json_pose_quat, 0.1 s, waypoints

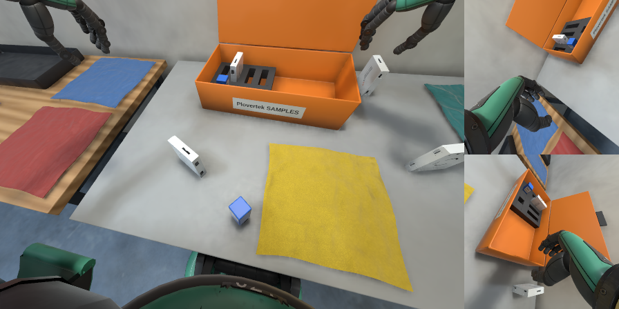R 614 -213 179, 33 -12 -94, 35 94 1, 45, tips 15 17 124, 21 77 125, 4 77 125, -12 77 122, -27 80 109. L 471 390 209, 11 23 -97, -91 42 0, 45, tips 14 -16 124, 21 -77 125, 4 -77 125, -12 -77 122, -28 -79 109. Base. Head 12 44. Camera 190 17 359, 49 15 -86, 20 -98 -6
{"right": {"position": [0.614, -0.213, 0.179], "rotation": [0.176, 0.175, 0.968, -0.028], "gripper": 0.045, "thumb": [0.015, 0.017, 0.124], "index": [0.021, 0.077, 0.125], "middle": [0.004, 0.077, 0.125], "ring": [-0.012, 0.077, 0.122], "little": [-0.027, 0.080, 0.109]}, "left": {"position": [0.471, 0.390, 0.209], "rotation": [0.106, -0.534, 0.836, 0.067], "gripper": 0.045, "thumb": [0.014, -0.016, 0.124], "index": [0.021, -0.077, 0.125], "middle": [0.004, -0.077, 0.125], "ring": [-0.012, -0.077, 0.122], "little": [-0.028, -0.079, 0.109]}, "base": [0.000, 0.000, 0.000], "head": [0.211, 0.767]}

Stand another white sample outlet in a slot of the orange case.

{"right": {"position": [0.623, -0.232, 0.177], "rotation": [0.186, 0.135, 0.973, -0.030], "thumb": [0.015, 0.016, 0.124], "index": [0.021, 0.075, 0.125], "middle": [0.004, 0.076, 0.125], "little": [-0.028, 0.079, 0.109]}, "left": {"rotation": [0.106, -0.532, 0.837, 0.068], "gripper": 0.046, "thumb": [0.015, -0.016, 0.124], "middle": [0.004, -0.076, 0.125]}}
